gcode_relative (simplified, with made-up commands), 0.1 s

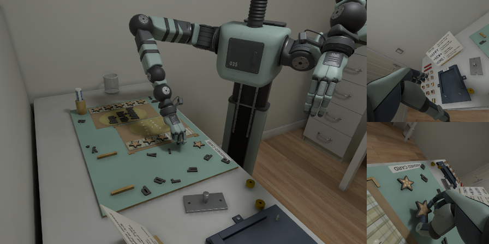R 443 -106 31, 0 0 -100, 40 92 0, 12, tips 14 22 91, 14 56 92, 5 37 53, -8 35 48. L 505 295 346, 0 0 -100, -100 0 0, 81, tips 13 10 103, 18 -89 104, 3 -89 105, -11 -90 102. Base. Camera 1115 298 584, -75 -43 -50, -52 85 5

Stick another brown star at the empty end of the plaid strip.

T1 G91 G1 X-8.5 Y-2.2 Z-0.5 A0.0 B0.1 C2.5 S0.0
T1 M100 (middle) 0.0 1.2 -1.1
T1 M100 (ring) 0.0 1.4 -1.4
